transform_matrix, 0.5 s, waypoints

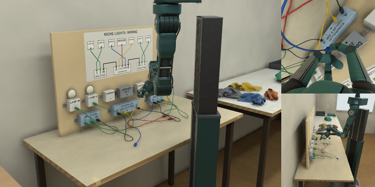R 215 -409 169, 53 -46 -71, 58 -41 70, 21, tips 0 30 105, 11 7 149, -12 7 149. Base. Camera 151 1479 735, 4 -96 -28, -100 -4 -1
matrix: 0.612 0.584 0.533 0.215 0.789 -0.411 -0.456 -0.409 -0.047 0.700 -0.713 0.169; gripper: 0.021; thumb: 0.000 0.030 0.105; index: 0.011 0.007 0.149; middle: -0.012 0.007 0.149
base: 0.000 0.000 0.000

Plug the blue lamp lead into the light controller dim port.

matrix: 0.699 0.528 0.483 0.241 0.715 -0.515 -0.473 -0.440 -0.001 0.676 -0.737 0.098; gripper: 0.007; thumb: 0.000 0.029 0.105; index: -0.006 -0.003 0.136; middle: 0.005 -0.004 0.137
